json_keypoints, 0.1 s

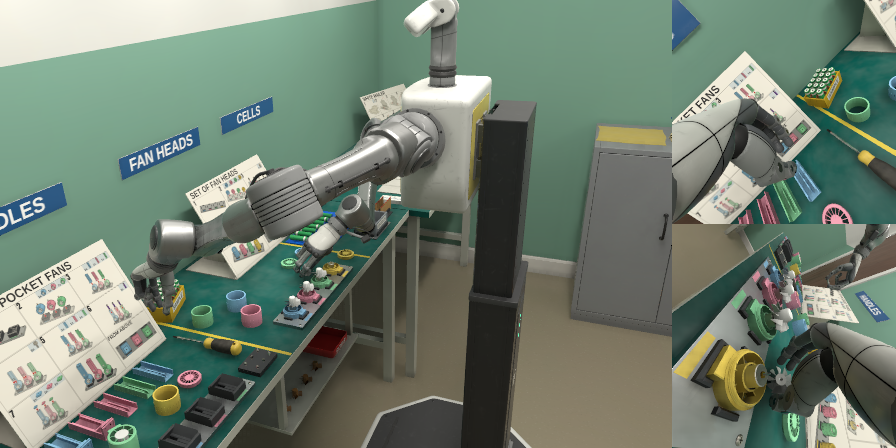R 459 -21 25, 55 2 -84, 17 97 14, 45, tips 14 20 134, 26 82 136, 7 82 135, -11 44 71. L 571 501 169, 0 0 -100, -97 26 0, 22, tips 15 -32 134, 26 -69 135, 7 -70 135, -11 -44 71. Base. Camera -268 1404 863, 37 -84 -40, -92 -39 -4
{"right": {"points": [393.7, -24.2, 125.0, 453.6, -53.1, 19.9, 465.0, 10.6, 29.2], "thumb": [13.6, 20.1, 134.1], "index": [26.0, 81.5, 135.8], "middle": [6.9, 81.7, 135.3], "ring": [-10.8, 43.7, 71.4]}, "left": {"points": [571.6, 501.7, 289.2, 551.3, 506.8, 169.2, 591.6, 496.1, 169.1], "thumb": [15.5, -31.7, 133.9], "index": [25.9, -69.4, 135.4], "middle": [6.8, -69.7, 134.8], "ring": [-10.7, -43.9, 71.0]}, "base": [0.0, 0.0, 0.000]}

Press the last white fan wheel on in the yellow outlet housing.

{"right": {"points": [395.9, -24.5, 122.5, 455.9, -53.4, 17.5, 467.2, 10.2, 26.8], "thumb": [13.4, 20.1, 134.2], "index": [26.0, 81.1, 135.8], "middle": [6.8, 81.4, 135.2], "ring": [-10.8, 43.7, 71.5]}, "left": {"points": [571.7, 502.0, 288.8, 551.3, 507.2, 168.9, 591.7, 496.4, 168.8], "thumb": [15.3, -31.8, 133.9], "index": [25.9, -69.6, 135.4], "middle": [6.8, -69.2, 134.8], "ring": [-10.8, -44.0, 70.7]}}
